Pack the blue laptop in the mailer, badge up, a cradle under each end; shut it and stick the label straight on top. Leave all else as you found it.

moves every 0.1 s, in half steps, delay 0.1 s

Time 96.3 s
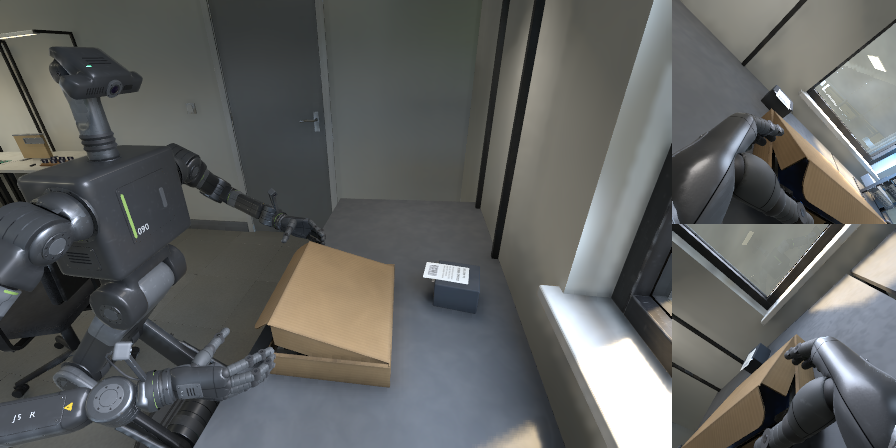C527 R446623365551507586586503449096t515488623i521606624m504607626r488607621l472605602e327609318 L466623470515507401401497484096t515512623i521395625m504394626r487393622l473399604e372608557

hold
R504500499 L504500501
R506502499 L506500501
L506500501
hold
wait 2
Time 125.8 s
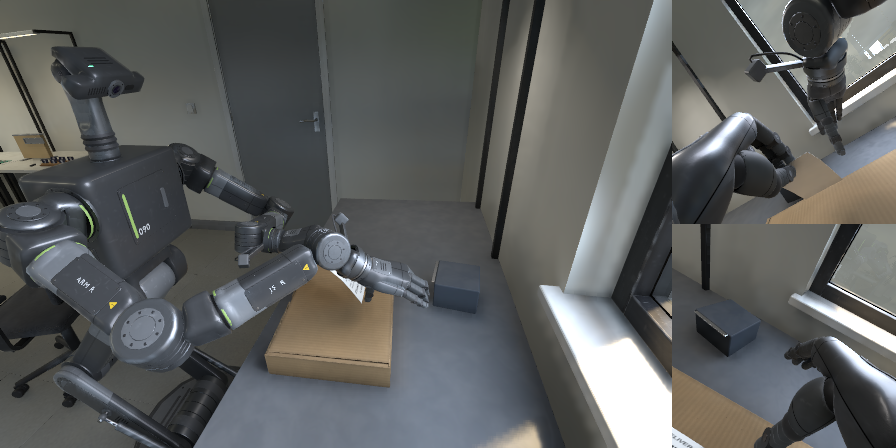C527 R524619390516594528598486490096t515488623i521606624m504607626r487607622l472605602e423591341 L491609410573567485434574513000t516458624i521448625m505447624r488450621l473448609e442614498

hold
Lt501491497i499509496m500503499l500501500
hold
hold
hold
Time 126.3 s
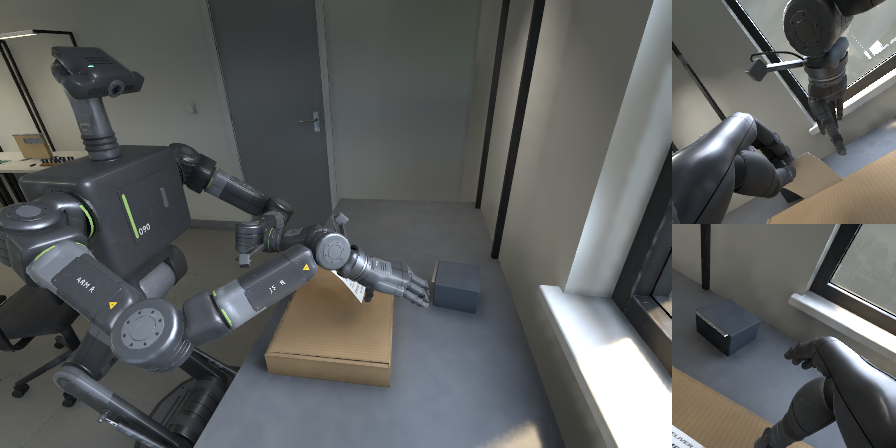C527 R524619390516594528598486490096t515488623i521606624m504607626r487607622l472605602e423592341 L491609411573567485434574512000t516459624i521448625m505447624r488450621l473449609e442614498

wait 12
L496506501500498500500
L494516501500496500500
L492530500500494500500
L492538500500494498500
R497498505 L494540499
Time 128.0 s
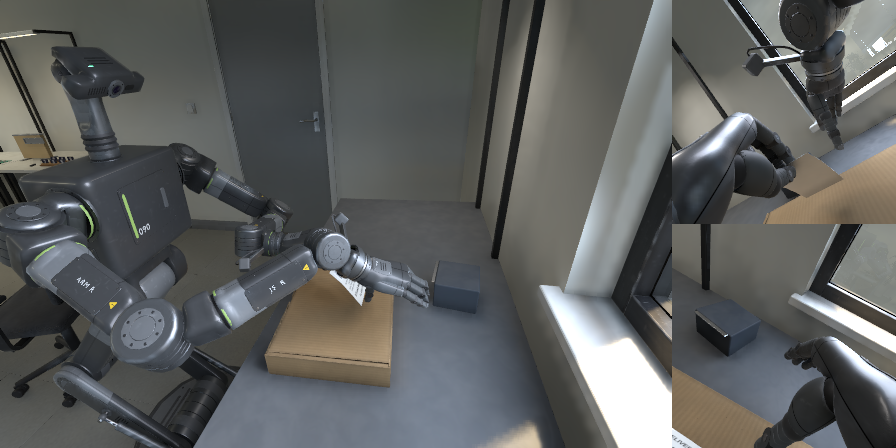C527 R524619390516594528598486490096t515488623i521606624m504607626r487607622l472605602e423592341 L491612411573567487434574511000t516459624i521448625m504447624r488450621l473449609e440615498

R496500511 L492540502500498500500e488510502
R494504520 L491532504
R493506528 L487526505
R491508535 L484524503
R489510537 L482520504
